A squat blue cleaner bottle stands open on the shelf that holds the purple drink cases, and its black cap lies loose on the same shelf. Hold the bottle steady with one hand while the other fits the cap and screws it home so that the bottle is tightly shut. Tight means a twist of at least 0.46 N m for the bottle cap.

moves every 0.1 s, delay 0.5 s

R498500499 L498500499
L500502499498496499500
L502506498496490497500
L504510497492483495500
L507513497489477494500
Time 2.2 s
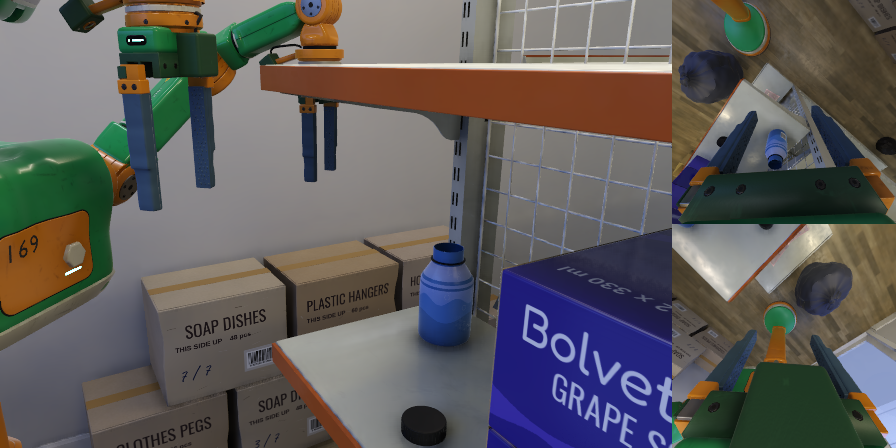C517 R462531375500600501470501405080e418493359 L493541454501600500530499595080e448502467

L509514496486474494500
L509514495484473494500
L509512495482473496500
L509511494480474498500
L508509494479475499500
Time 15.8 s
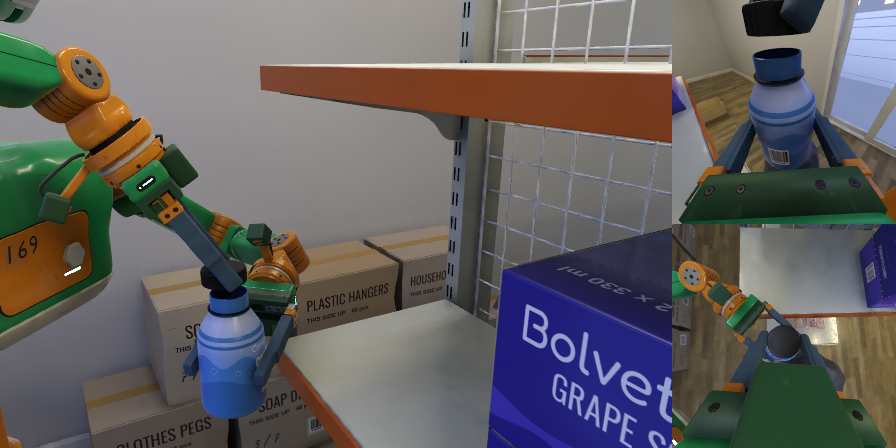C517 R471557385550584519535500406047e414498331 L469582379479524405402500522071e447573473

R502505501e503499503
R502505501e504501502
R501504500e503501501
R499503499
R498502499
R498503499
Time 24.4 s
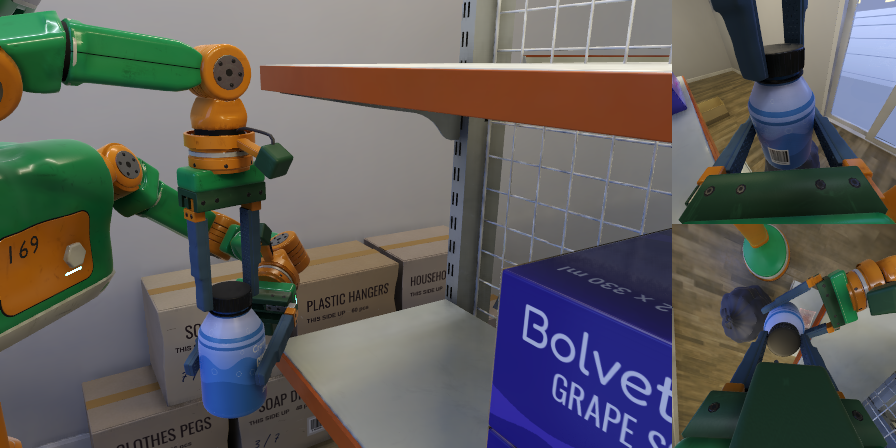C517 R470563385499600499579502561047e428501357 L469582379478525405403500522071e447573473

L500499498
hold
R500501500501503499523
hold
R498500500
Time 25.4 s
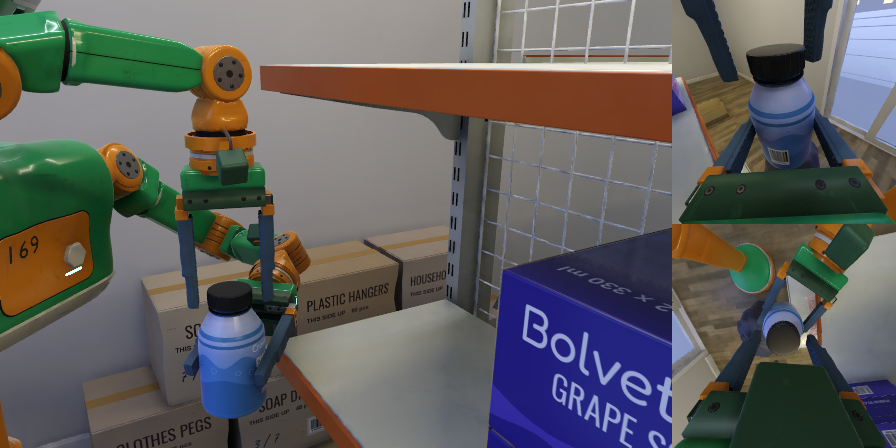C517 R470563385499600500598501521070e428501357 L469582379479524405402500522071e447573473

R490474499 L514495510500495500500
R489477498 L524493515500492500500
R490484498 L534493519500489500500
R494492499 L543496521500487500500
R497498499 L550499522500485500500
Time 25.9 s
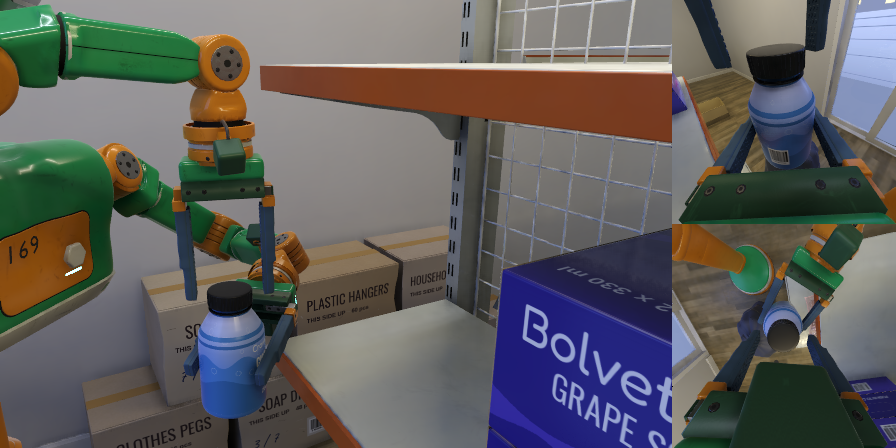C517 R470559385500600500598500520070e426500357 L470582379480524405402500521071e447573474

L552501523501483499500
L552501525501482499500
L550501528501481500500
L549501530501480500500
L548501532500480499500
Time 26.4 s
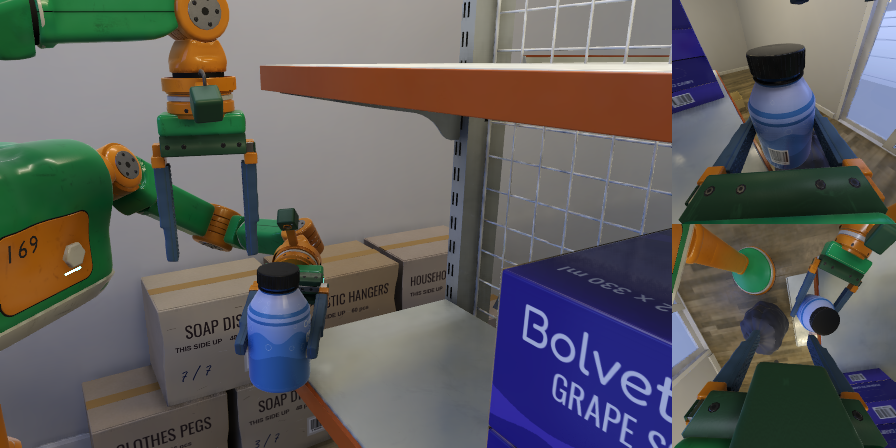C517 R466549385500600501598500520070e424497357 L488579389497523403400499503071e447570476

L548500533500480499500
L544501532501481500500
L538502529501483500500
L529503523500486500500
L521503517500489500500
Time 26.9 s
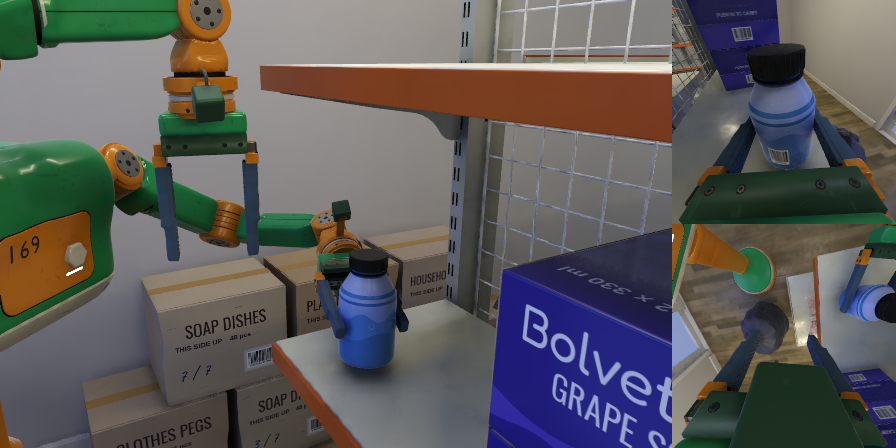C517 R466549385500600500598500520070e423497357 L516580405529524407405500470071e449568476

L514503510501492499500
L510504505501495499500
L506505502500497500500
L503504500
hold
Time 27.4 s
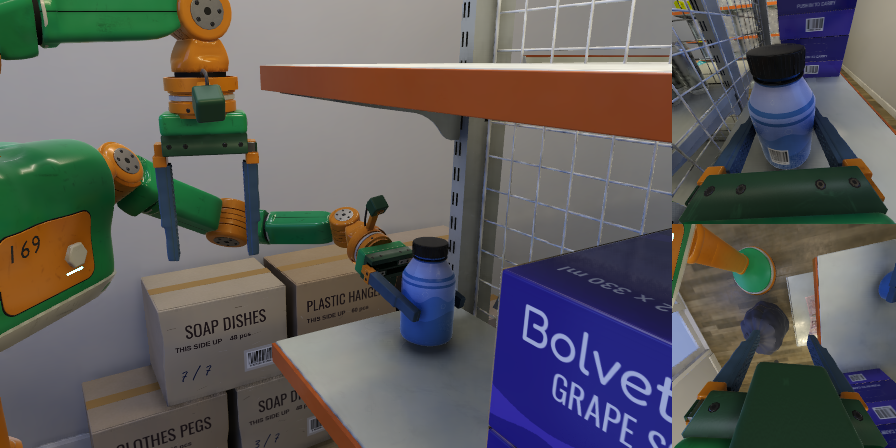C517 R467550385500600500598500520070e423497357 L537581420555524420418499443071e452567473

hold
L499502499
hold
hold
hold
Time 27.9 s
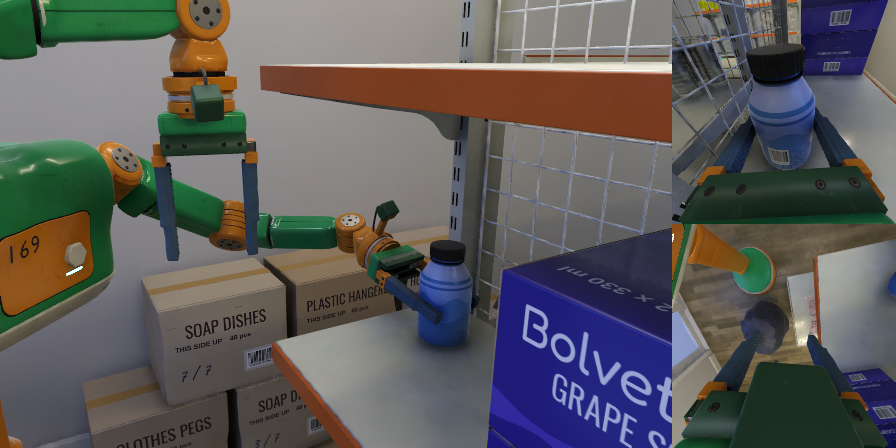C517 R466549385500600500598500520070e423497357 L542583422560524424422500438071e454568471

R500500499
R501501499
hold
hold
hold
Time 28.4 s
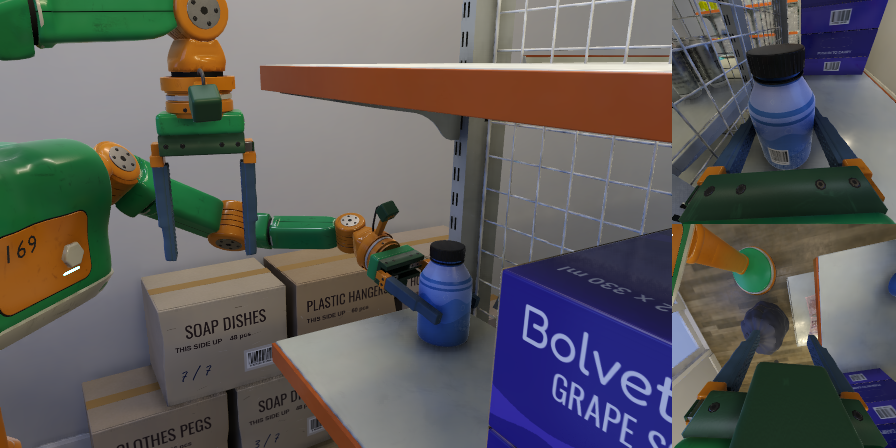C517 R466549385500600500598500520070e424497357 L542583422561524424422500438071e454568470

L499502499500500501510
hold
hold
hold
R496499499 L494498501
